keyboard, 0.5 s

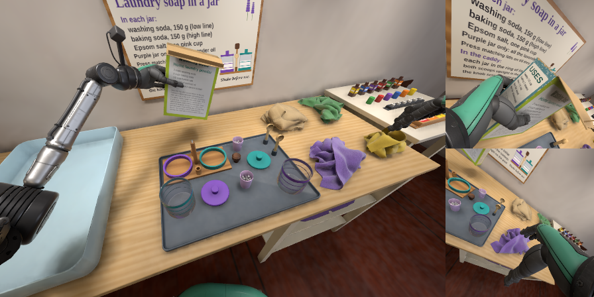R 408 215 234, 0 100 0, -21 0 98, 96, tips 15 -12 123, 21 106 124, 4 106 125, -13 107 122, -28 104 102. L -155 212 558, 88 42 23, 26 -1 -97, 49, tips 14 -14 124, 20 -77 125, 3 -77 125, -13 -77 121, -28 -77 109. Base. Head 3 37. Camera 497, 0 70 72, 100 1 0

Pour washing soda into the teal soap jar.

L> x15 B -66 -60 -7.4
